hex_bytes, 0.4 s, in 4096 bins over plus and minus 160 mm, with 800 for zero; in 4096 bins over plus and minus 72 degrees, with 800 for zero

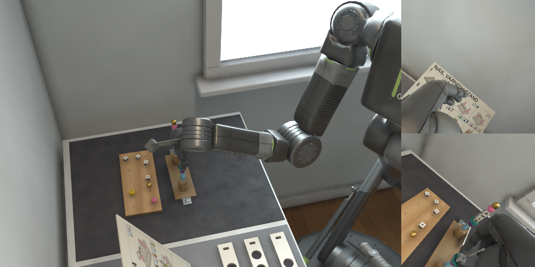R -54 967 863, 0 100 0, -27 0 96, 12, tips 15 28 125, 15 65 126, 6 45 72, -10 41 64, -21 39 59. L 226 702 391, -64 17 75, 76 -1 65, 96, tips 15 12 123, 21 -106 124, 4 -106 125, -13 -107 122, -28 -104 102. Base. Camera 1088, 0 71 71, 100 0 0

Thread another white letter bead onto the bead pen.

8038035AE80080180FE0F8008008008008008008047F18008047FF80F800800800802803804800800800000800800800800800800800800800800800800800800800800800800
